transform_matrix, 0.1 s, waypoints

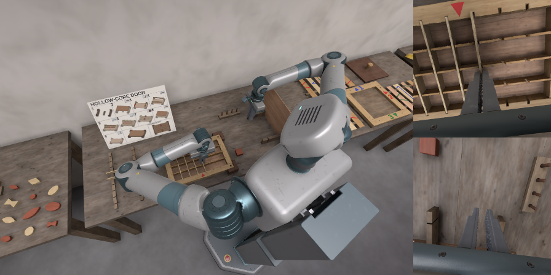R 463 -299 942, 0 0 -100, 97 -26 0, 14. L 409 88 876, 1 0 -100, -25 -97 0, 3. Base. Camera 15 349 1904, 42 -31 -85, -57 -82 2
right matrix: 0.258 0.966 0.002 0.463 0.966 -0.258 0.002 -0.299 0.003 0.001 -1.000 0.942; gripper: 0.014
left matrix: 0.967 -0.254 0.010 0.409 -0.254 -0.967 -0.004 0.088 0.010 0.001 -1.000 0.876; gripper: 0.003
base: 0.000 0.000 0.000

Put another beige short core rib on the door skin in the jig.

right matrix: 0.251 0.968 -0.002 0.463 0.968 -0.251 -0.004 -0.299 -0.005 -0.001 -1.000 0.942
left matrix: 0.969 -0.248 0.000 0.408 -0.248 -0.969 -0.002 0.089 0.001 0.002 -1.000 0.868; gripper: 0.000
